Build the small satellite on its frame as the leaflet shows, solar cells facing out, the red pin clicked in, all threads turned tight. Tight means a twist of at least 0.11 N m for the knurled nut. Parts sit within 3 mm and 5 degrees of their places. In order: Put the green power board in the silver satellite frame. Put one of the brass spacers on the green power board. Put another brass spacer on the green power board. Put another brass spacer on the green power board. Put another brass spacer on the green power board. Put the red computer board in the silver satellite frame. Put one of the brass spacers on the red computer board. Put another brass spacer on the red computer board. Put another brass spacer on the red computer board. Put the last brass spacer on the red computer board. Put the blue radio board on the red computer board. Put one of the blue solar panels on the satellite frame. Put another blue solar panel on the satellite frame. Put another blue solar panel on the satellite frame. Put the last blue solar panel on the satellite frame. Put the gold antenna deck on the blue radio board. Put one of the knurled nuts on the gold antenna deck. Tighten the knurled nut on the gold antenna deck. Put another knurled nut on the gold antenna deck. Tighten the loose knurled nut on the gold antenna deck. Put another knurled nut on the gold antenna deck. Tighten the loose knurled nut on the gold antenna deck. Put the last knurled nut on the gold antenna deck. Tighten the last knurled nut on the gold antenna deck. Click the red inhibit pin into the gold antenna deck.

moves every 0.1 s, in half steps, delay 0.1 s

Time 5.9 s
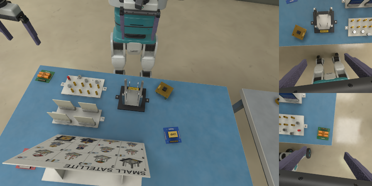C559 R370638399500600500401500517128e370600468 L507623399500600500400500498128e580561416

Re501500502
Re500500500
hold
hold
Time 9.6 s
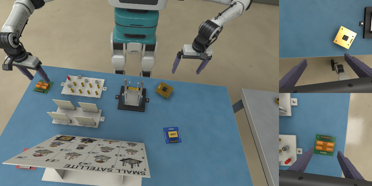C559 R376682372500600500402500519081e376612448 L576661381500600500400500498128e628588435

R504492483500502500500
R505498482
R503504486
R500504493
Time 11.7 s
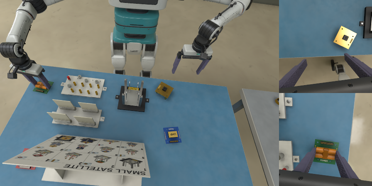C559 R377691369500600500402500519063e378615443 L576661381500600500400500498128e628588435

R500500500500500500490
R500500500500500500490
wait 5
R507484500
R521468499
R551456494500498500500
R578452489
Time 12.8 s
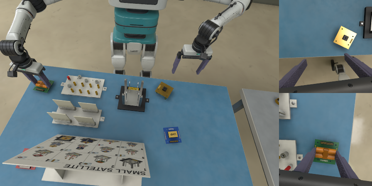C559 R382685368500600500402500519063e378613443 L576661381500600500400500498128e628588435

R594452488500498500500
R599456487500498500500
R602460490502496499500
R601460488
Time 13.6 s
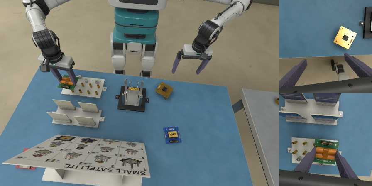C559 R426668363499600500401499516063e389611427 L576661381500600500400500498128e628588435

R604468489501496497500
R603468487
R603470487500498500500
R606472488
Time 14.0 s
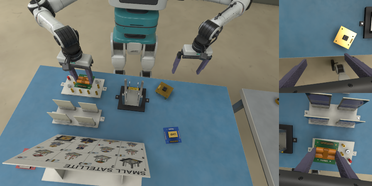C559 R448661360500600500401500514063e401609416 L576661381500600500400500498128e628588435

R606474488500498500500e570474453
R606474488499496498500e569462459
R603474487e575470462
R604478489499498498500
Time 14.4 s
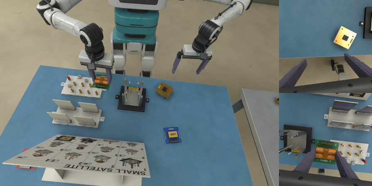C559 R471656357500600500401500512063e417604407 L576661381500600500400500498128e628588435

R606482488
R606486488498498501500
R603494487498496501500
R597502489499496498500
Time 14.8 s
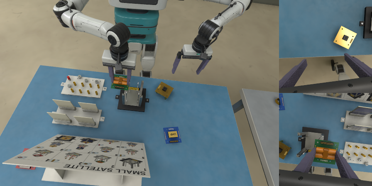C559 R494653355499600500401499510063e438600401 L576661381500600500400500498128e628588435

R567514493
R535520495 L500500500
R512516497
hold
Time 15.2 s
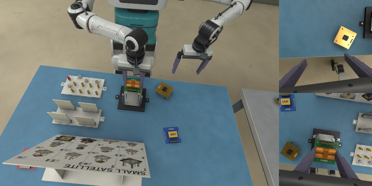C559 R504656354500600500400500509063e447601401 L576661381500600500400500498128e628588435

hold
hold
R500502500
R502506499500498500500
R502510499
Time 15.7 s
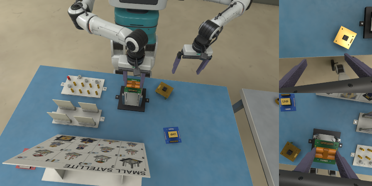C559 R504657353500600500400500509063e447602401 L576661381500600500400500498128e628588435

R502510499
R502510499
R501510502
R501508502
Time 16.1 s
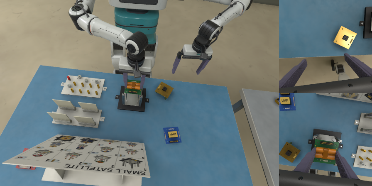C559 R505659353500600500400500508063e447603401 L576661381500600500400500498128e628588435

R500504500
hold
hold
R500516500
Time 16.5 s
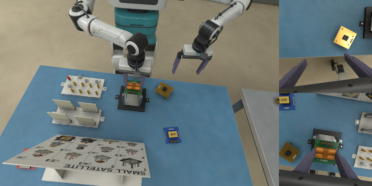C559 R505660353500600500400500508063e447603401 L576661381500600500400500498128e628588435

R500536500
R500558500
R500568500
R500568500
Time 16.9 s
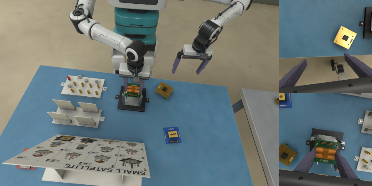C559 R505671353500600500400500508063e446609401 L576661381500600500400500498128e628588435

R500558500
R500546500
R500536500
R501528502
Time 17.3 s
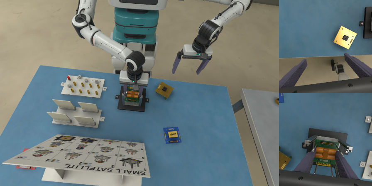C559 R505682353500600500400500508063e447614402 L576661381500600500400500498128e628588435

R500520500
R500508500
hold
hold
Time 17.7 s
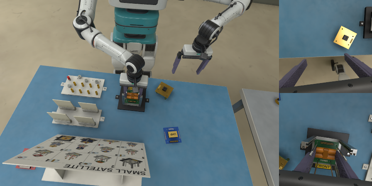C559 R505685353500600500400500508063e447615402 L576661381500600500400500498128e628588435

R500500500
R500500500500500500510
R500500500500500500508
hold
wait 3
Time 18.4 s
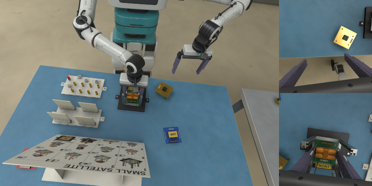C559 R505685353500600500400500508071e447615402 L576661381500600500400500498128e628588435

hold
hold
R500480500
R500458500500500500460
R497432499500498500460
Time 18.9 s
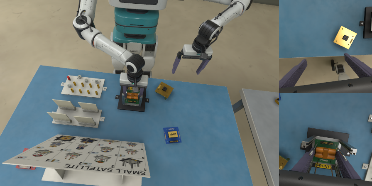C559 R505682353500600500400500508064e446613402 L576661381500600500400500498128e628588435

R493414500500496500490
R479406501500494500490
R464410504501492502490
R431422503500488504500
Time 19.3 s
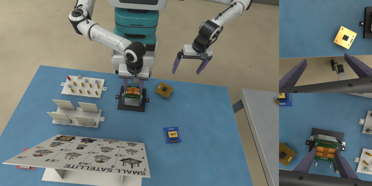C559 R504665354503600500400503506064e443605401 L576661381500600500400500498128e628588435

R398442507501482509500
R395476510501480502471
R426502506500486500500
R469508503501494502500
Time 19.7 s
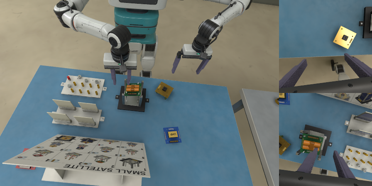C559 R485655355500600499400500494054e427602403 L575661381500600500400500498128e628588435

hold
hold
hold
R512496500498502497540
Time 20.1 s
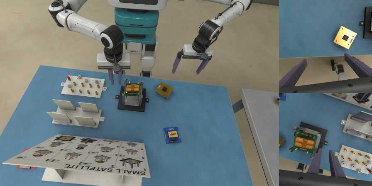C559 R483656355500600500400500493024e427602403 L576661381500600500400500498128e628588435

R526492500496506493540
R545492500495510489540
R560494498492512484540
R566500496489514483540
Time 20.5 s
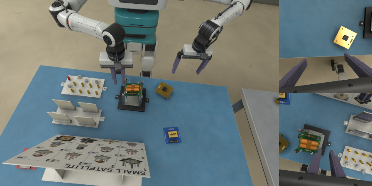C559 R490654355506600497400506498048e428603403 L576661381500600500400500498128e628588435

R563506498490514485523
R547510499493510488500
R528508499495506492500
R512504500
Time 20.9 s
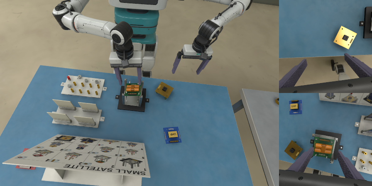C559 R502656355515598489401516506081e430605403 L576661381500600500400500498128e628588435

R503502501
hold
hold
R503514498
R505530497
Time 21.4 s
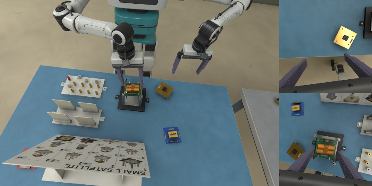C559 R503656355516598488402517507081e430606403 L576661381500600500400500498128e628588435

R507536496
R504532495
R505526497502500499500
R503518498
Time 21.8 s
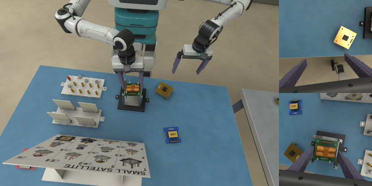C559 R504664354516598489402517506081e431609403 L576661381500600500400500498128e628588435

R502510499
hold
hold
R500500500500500500460
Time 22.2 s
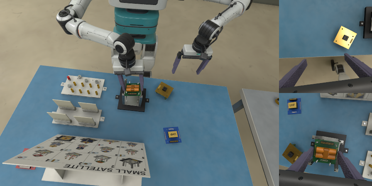C559 R505665354517598489402518507081e432610403 L576661381500600500400500498128e628588435

R500500500500500500460
R500500500500500500460
hold
R500500500500500500460
R500498500500500500490
R500498500500500500490
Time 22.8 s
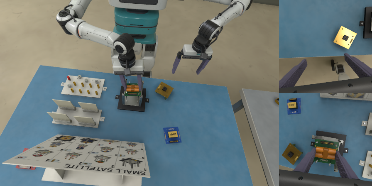C559 R504665354517598490402517507063e432610403 L576661381500600500400500498128e628588435

R500498500500500500490
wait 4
R500500500503500505500
R500500500507500512500
R502500499510500515500
R502500499511500517500
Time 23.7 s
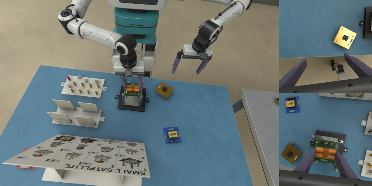C559 R504666354511599493401512507063e438608401 L576661381500600500400500498128e628588435

R500500500511502517500
R500498500509502514500
hold
hold
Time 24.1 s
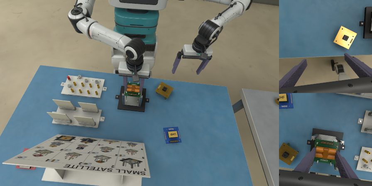C559 R505666354500600501400500509063e447606401 L576661381500600500400500498128e628588435

R500500500
R500500500500500500500
R500502500
R500514500
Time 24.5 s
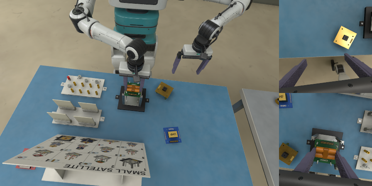C559 R505666354500600501400500508063e447606401 L576661381500600500400500498128e628588435

R500528500
R500544500
R500552500
R500552500
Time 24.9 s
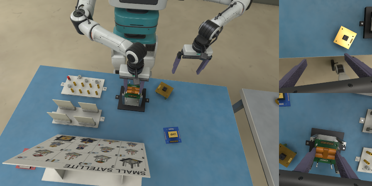C559 R505673354500600501400500508063e447610401 L576661381500600500400500498128e628588435

R500544500
R500538500
R500530500
R500522500
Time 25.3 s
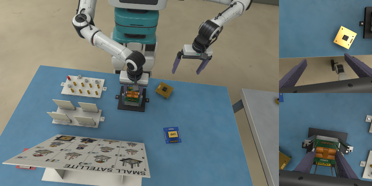C559 R505683354500600501400500508063e447614402 L576661381500600500400500498128e628588435

R500514500
R500506500
hold
hold
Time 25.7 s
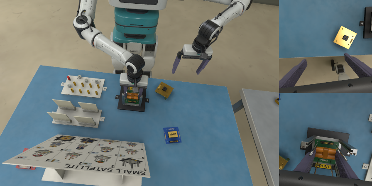C559 R505685354501600500400501508063e447615402 L576661381500600500400500498128e628588435

R500502500501500502510
R500502500501500502508
hold
hold
